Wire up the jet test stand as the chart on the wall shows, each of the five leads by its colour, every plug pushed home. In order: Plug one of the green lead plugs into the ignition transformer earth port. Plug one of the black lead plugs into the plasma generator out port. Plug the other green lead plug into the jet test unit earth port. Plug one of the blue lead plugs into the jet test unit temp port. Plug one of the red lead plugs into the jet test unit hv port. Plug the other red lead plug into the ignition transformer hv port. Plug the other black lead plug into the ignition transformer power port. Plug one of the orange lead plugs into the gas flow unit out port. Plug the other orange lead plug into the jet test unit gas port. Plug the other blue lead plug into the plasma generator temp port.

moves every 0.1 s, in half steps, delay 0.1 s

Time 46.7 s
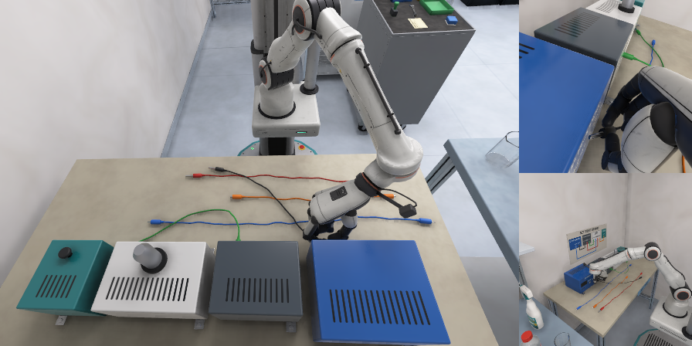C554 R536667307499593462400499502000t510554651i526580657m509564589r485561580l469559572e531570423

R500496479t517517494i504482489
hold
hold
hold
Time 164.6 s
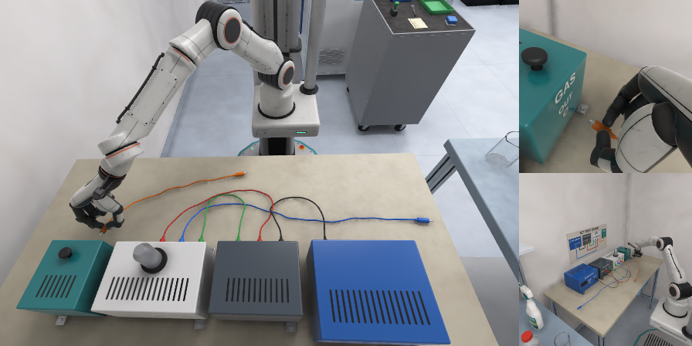C554 R372667325500594467400500500000t526551654i526580656m509565589r486562579l469559572e467576426

R497492466521484500500t502511495i501492497
R497492472515488500500t502512494i502490496r499500500
R502494480i502491496
R501496490i502491495
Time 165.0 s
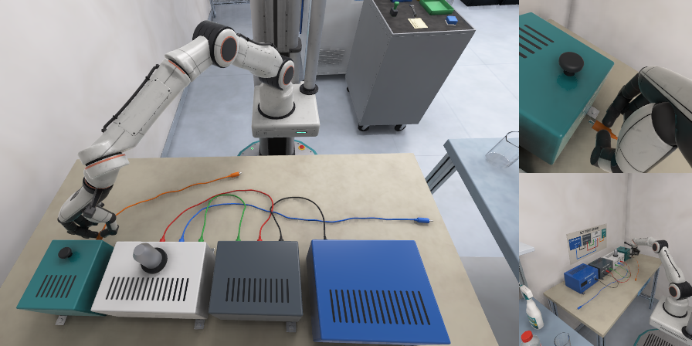C554 R372666318503598480400502491000t526551654i526580656m509565589r485562579l469559572e464584419

Rt502509495i501494497
hold
Rt502509496
hold
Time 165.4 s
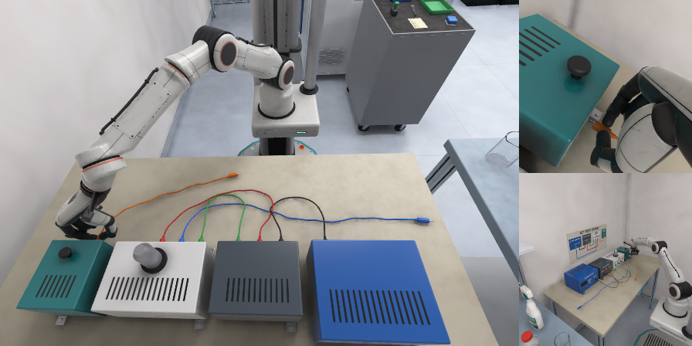C554 R372666317503598480400501491000t526551654i526580656m509565589r485561579l469559572e464584419

R501496502500500500500
R502496501500502500500
R502496499500506500500
R503498497500506500500
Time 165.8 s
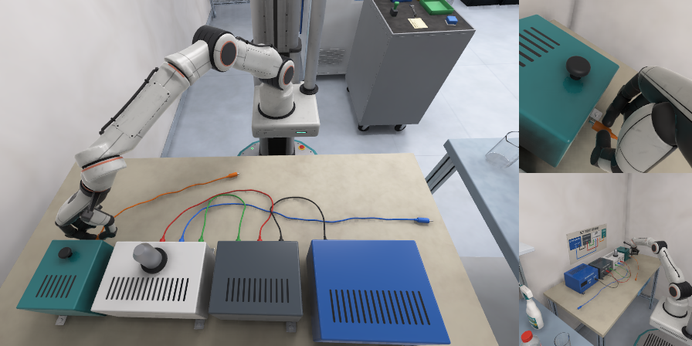C554 R371666317503598480400501492000t526551655i526580656m509565589r485561579l469559572e464585419

R502498494
R500496494t502510495i501493497
R502496492
R502498492i501492496
